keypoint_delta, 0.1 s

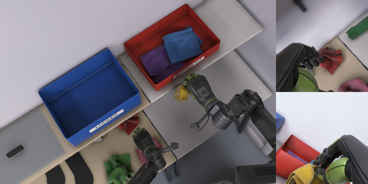R 50 1421 598, -37 72 59, -38 -69 61, 0, tips 16 37 125, 25 51 126, 5 51 127, -13 47 121, -27 49 109. L -132 1760 462, -10 98 19, 46 21 -86, 63, tips 15 -8 124, 21 -85 125, 4 -85 125, -13 -86 121, -28 -88 109. Base. Camera 1932, -9 92 37, 100 10 0

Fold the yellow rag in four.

R488495518504506493504508494t503531485i494484492m500489494r500500500l500500500 L500500500502501497498499504t500500500i500499500m500500499l500501500 B500500500
